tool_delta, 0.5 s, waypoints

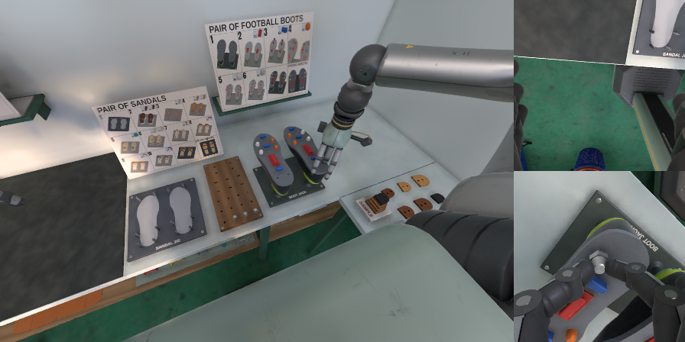R 242 498 434, -1 100 1, -43 0 -90, 7, tips 0 -13 144, 23 78 145, 0 12 146, -23 78 145. L -539 327 146, 0 100 0, 93 0 36, 126, tips 0 76 145, 23 -74 147, 0 -74 147, -23 -74 147. Base. Head -21 53. Camera 660, 0 80 60, 100 0 0

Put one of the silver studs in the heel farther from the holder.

R499501512500500500493t500509496i500500500m500487494r500500500 L500500500 B500500500
